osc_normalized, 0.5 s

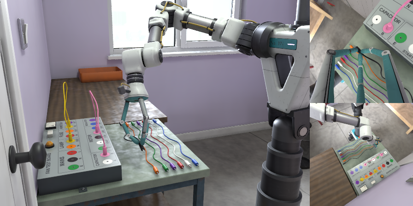R 545 -95 84, 7 44 -89, 19 -88 -43, 10, tips 0 -20 199, 7 0 196, -7 0 196. Base. Camera 767 720 474, -31 -91 -29, -95 32 -1

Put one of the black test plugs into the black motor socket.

[0.108, -0.285, 0.158, -0.471, -0.183, 0.214, 0.86, 0.000, 0.000, 0.000, 0.000, 0.000, 0.000, 0.000, 0.000, 0.000, 0.000, 0.000, 0.000]
